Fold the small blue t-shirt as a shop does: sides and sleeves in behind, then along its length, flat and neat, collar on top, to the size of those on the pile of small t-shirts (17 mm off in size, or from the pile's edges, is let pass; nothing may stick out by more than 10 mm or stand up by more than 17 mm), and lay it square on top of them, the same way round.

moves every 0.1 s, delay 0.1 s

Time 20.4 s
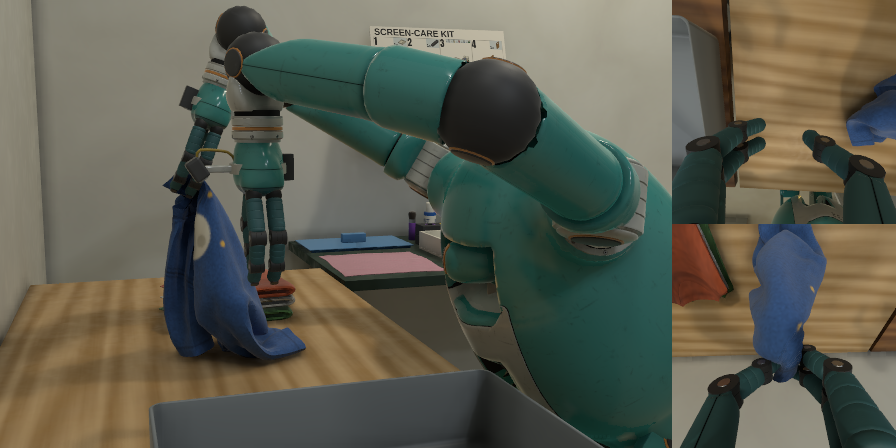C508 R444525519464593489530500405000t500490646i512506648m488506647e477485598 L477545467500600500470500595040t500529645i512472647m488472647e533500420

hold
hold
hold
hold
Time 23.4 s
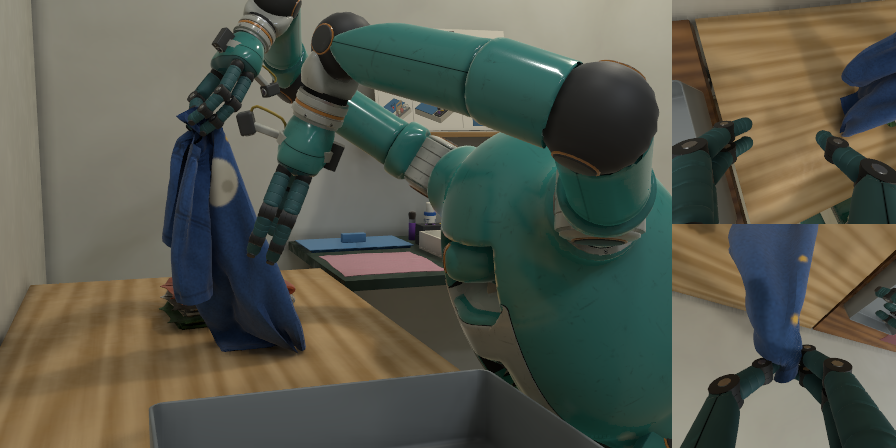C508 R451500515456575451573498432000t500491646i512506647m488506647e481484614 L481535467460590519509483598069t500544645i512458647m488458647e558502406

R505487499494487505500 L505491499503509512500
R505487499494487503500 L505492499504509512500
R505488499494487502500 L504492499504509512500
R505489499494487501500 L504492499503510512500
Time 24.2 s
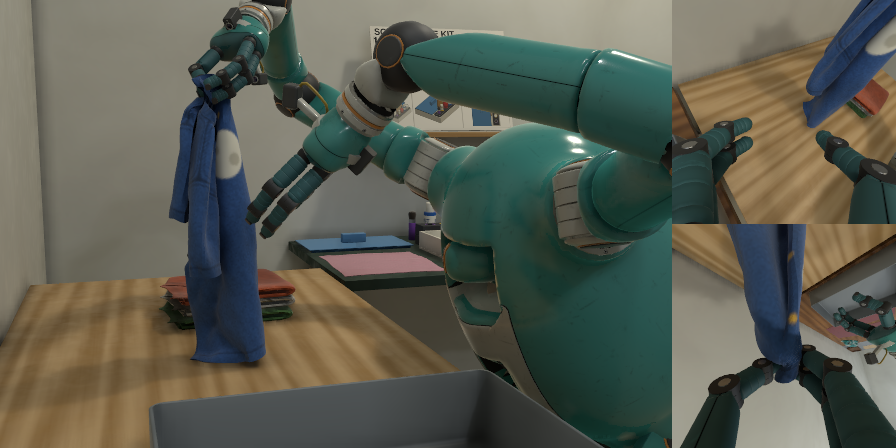C508 R455490513474561425594496465000t500491646i512506647m488506647e480491622 L484527467440569541542484589069t500544645i512458647m488458647e580504401

R505490499494486502500 L504492499503510512500
R504492499494486501500 L503492499503509512500
R503492499494487501500 L503492499503509512500
R504493499494487501500 L504492499503510512500
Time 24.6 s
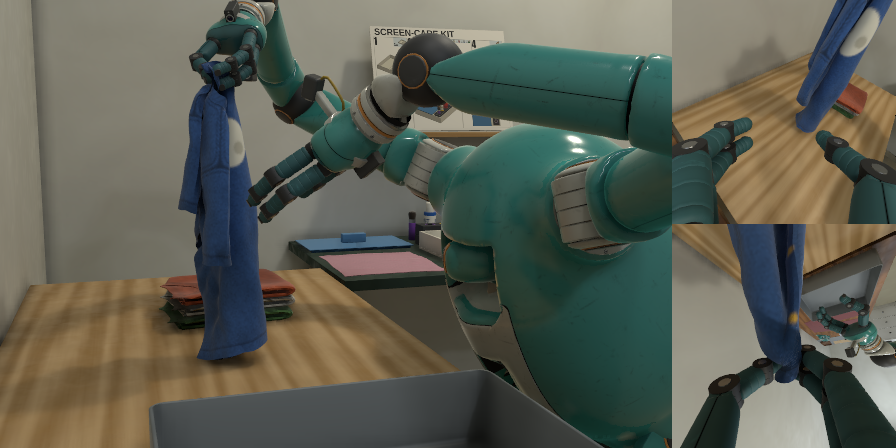C508 R457486513489553416599497484000t500491646i512506647m488506647e479495623 L485523467435555553556488582069t500544645i512458647m488458647e589504402

R504494499494487501500 L504492499503510512500
R504496500494487501500t500533478 L503493499503509512500
R503497500494487502500 L503493499503509512500
R503498500494488502500 L503492499503509511500
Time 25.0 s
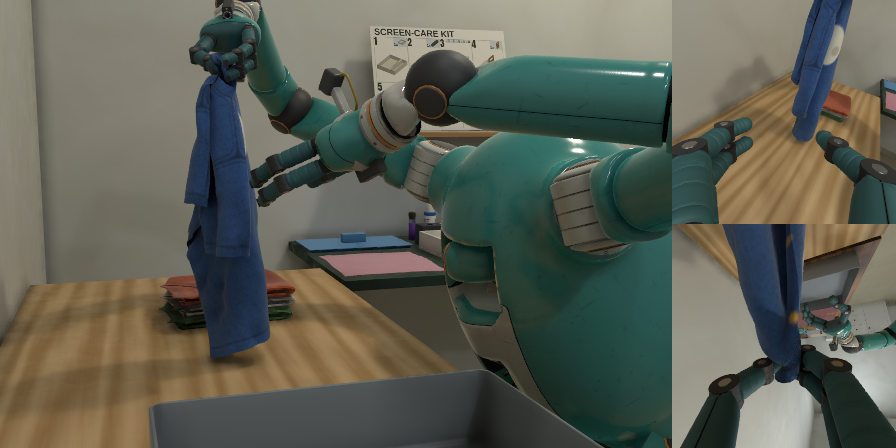C508 R459483512504546411600498504000t500491645i512506647m488506647e476500622 L487520467435541564568495573069t500544645i512458647m488458647e595504403

R502498500497492501500 L501494500502506507500
R501499500499497500500
hold
hold
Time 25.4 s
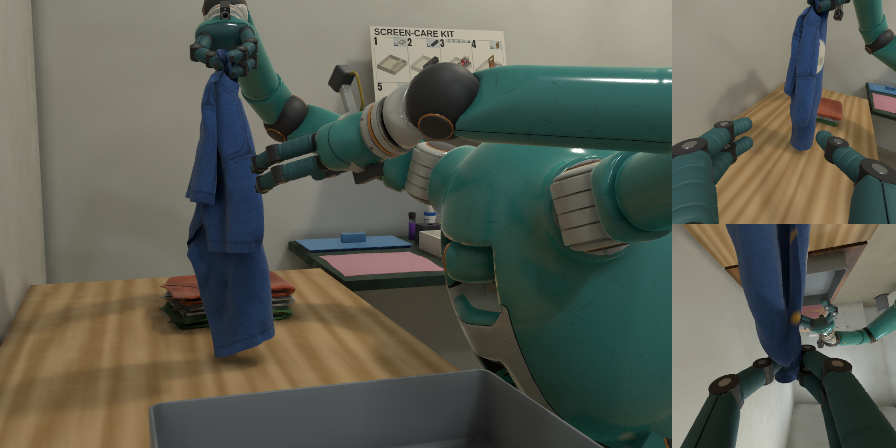C508 R460482512512542410599500513000t500491645i512506647m488506647e475502621 L487518467436534569573500568069t500544645i512458647m488458647e595504403

hold
hold
hold
L501500500
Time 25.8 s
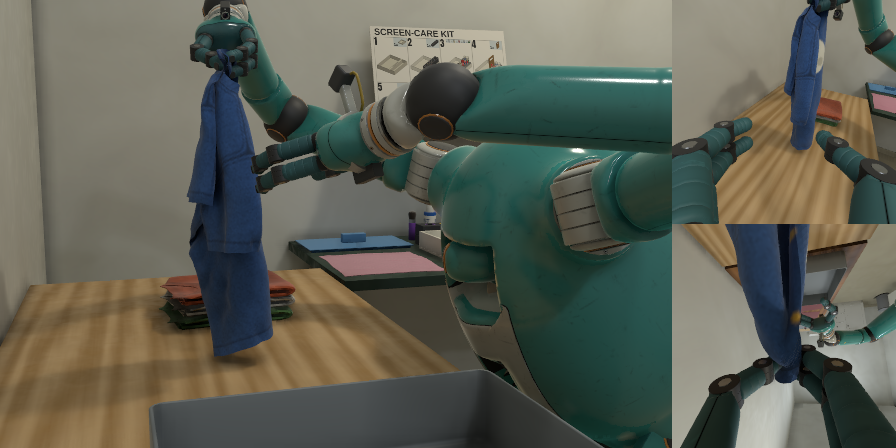C508 R460482512512542410599500513000t500491645i512506647m488506647e475502621 L487518467436534569574500568069t500544645i512458647m488458647e595504403

hold
L500500502500499500500t500495500i500505500m500505500
L497498510500496500500t500488500i500512500m500512500
L496496518499492499500t500490499i500507499m500507499
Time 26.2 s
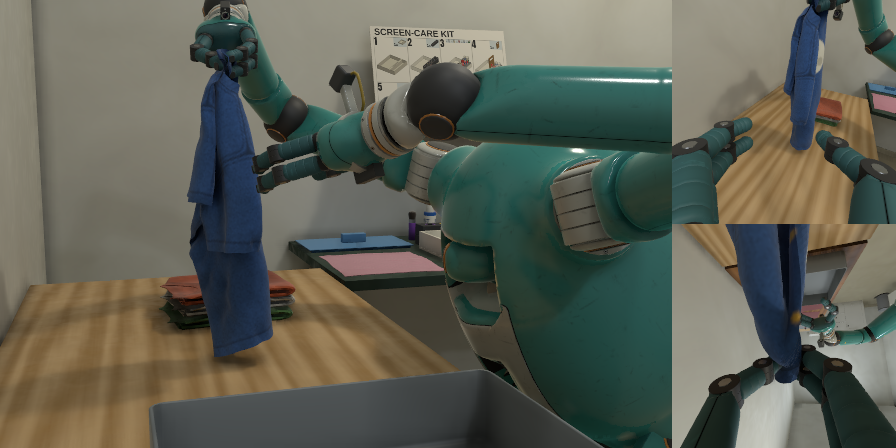C508 R460482512512542410599500513000t500491645i512506647m488506647e475502621 L487518467436534568573499569064t500541645i512460647m488460647e595504403

L495494522499490499500t500498500i500502500m500502500
L496493523500490500500t500497500i500503500m500503500
L496494523500491500500t500485497i500513498m500513498
L495494523500491500500t500497500i500504500m500504500
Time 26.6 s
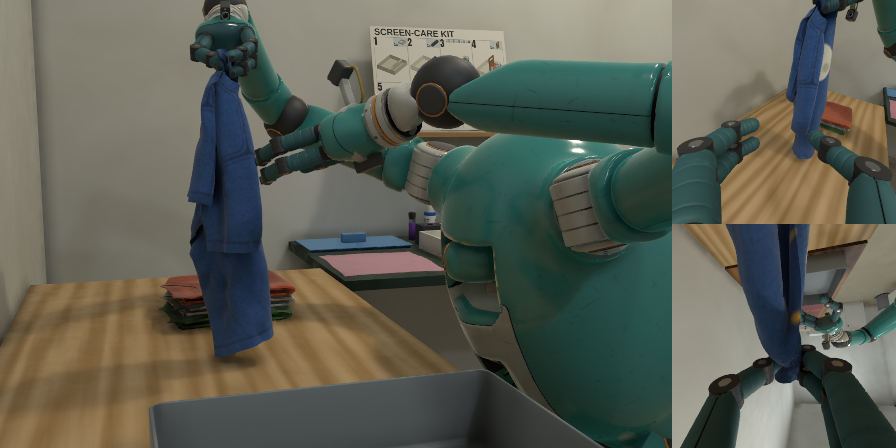C508 R460482512512542410599500513000t500491645i512506647m488506647e475502621 L485515477427535559563500578049t500533645i512467646m488467646e589504402

L495494523500490499500t500492499i500506499m500506499
L495493522501489499500t500506502i500496501m500496501e468498500
L494493522501489500500i500497501m500497501e463496503
L494493522500490500500
